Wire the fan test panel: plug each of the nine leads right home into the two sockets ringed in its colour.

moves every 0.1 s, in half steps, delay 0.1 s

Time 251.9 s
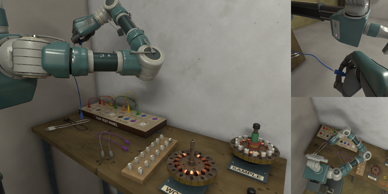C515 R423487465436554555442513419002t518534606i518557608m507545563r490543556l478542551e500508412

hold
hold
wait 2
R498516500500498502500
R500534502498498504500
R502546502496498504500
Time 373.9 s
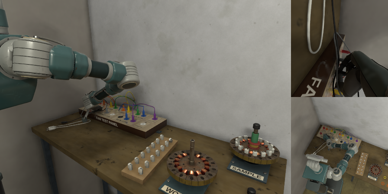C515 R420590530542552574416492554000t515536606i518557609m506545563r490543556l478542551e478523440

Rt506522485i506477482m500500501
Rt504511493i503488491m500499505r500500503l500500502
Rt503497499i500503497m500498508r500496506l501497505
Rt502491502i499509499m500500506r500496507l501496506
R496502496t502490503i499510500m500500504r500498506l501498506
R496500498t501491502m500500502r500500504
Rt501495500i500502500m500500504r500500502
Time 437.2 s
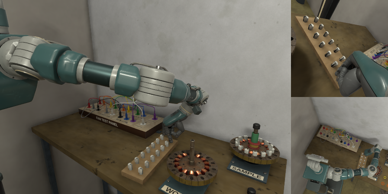C515 R525593431500600500400500509000t522544580i518548624m506543575r490540566l478538560e503520372

hold
R496494496
R497488492
R497476490
R497466494
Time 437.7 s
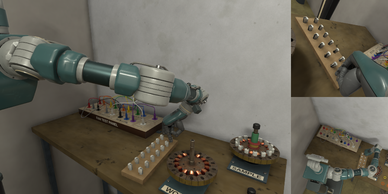C515 R525591430500600500400500509000t522544580i518548624m506543575r490540566l478538560e504519371

R496462498
R498464500
R498478500
hold
R496498500
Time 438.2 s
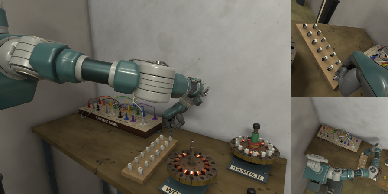C515 R525584430500600500400500509000t522544580i518548624m506543575r490540566l478538560e504516369

R496498500
R496496500
R494482497
R490464497502502498500
R481440494506504499500
R469424490508508499500
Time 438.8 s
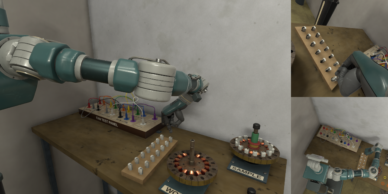C515 R523577430501600502400500510000t522544580i518548624m506543575r490540566l478538560e504513365

R443432484514512498500
R420452477521516496500
R405468471525520497500
R399474470527522497500
R396478472529522495500e445430403
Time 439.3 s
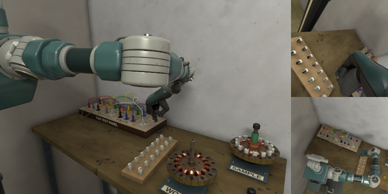C515 R503564425506598519403501525000t522544580i518548625m506543575r490540566l478538560e496497340

R398478472527522495500
R406480475525520495500
R420484477521516494500
R441488485517512496500
R461490492510508497500
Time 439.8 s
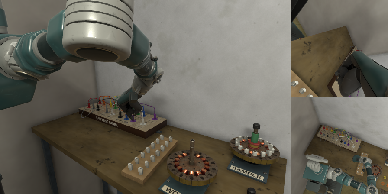C515 R481560419517592536409500541000t522544580i518548625m506543575r490540566l478538560e481483322

R478494496
R492498499502500500500
hold
hold
hold
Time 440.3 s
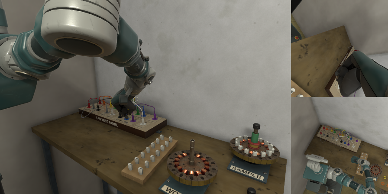C515 R479559419518591538409500542000t522544580i518548625m506543575r490540566l478538560e479482320

hold
Rt499500502i499503501
Rt499499516i498516504m499501509r500499504
Rt497484537i500533504m498512532r500499521l501498512
Rt495456541i501543501m498534546r498523548l499508536
Rt495450527i503540498m499554539r498558550l495539547
Rt497459507i504529496m499549519r498560532l493561531
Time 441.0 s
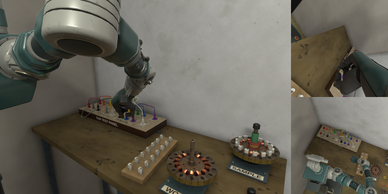C515 R479559419518591538409500542040t517518623i517582629m504563616r489547604l477539586e479482321

Ri503518496m500530504r500541508l497552508
Rt500492498m500514499r500519498l499528495
Ri501503499r500510498l500513495
hold
hold
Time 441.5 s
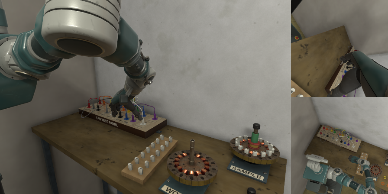C515 R479559419518591538409500542096t515488623i521605625m504606625r488605622l472601604e479482321

Rl500502499
hold
hold
hold
hold
hold
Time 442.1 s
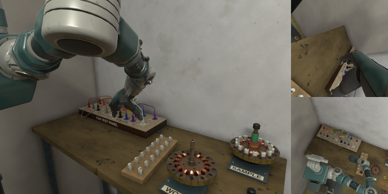C515 R479559419518591538409500542096t515488623i521604625m504606625r488607621l472604602e479482320

hold
hold
hold
hold
hold
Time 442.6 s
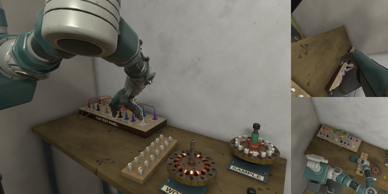C515 R479559419518591538409500542096t515488623i521604625m504606625r488607621l472604602e479482320

done
